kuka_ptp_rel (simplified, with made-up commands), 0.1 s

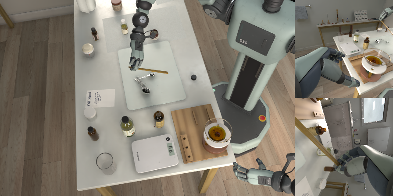R joints 160 28 -38 119 -45 -3 -96, 486 -361 231, 52 -16 -84, 57 79 20, 5, tips 13 29 105, 21 46 105, 6 46 106, -8 36 47. L joints 109 44 40 62 -8 -68 -36, 556 234 197, -47 -56 -68, -76 65 0, 72, tips 13 3 105, 18 -82 105, 3 -82 106, -10 -82 102. Torso joints 685. Base. Camera 977 201 1196, -36 -37 -86, -63 78 -7

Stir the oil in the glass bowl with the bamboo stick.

R: PTP_REL {A1 -0.33, A2 -4.23, A3 0.88, A4 2.13, A5 -2.50, A6 2.94, A7 -0.38}
R: GRIP(0.0)
L: PTP_REL {A1 -0.08, A2 -0.03, A3 0.06, A4 -0.14, A5 -0.01, A6 -0.08, A7 0.02}
L: GRIP(72.5)
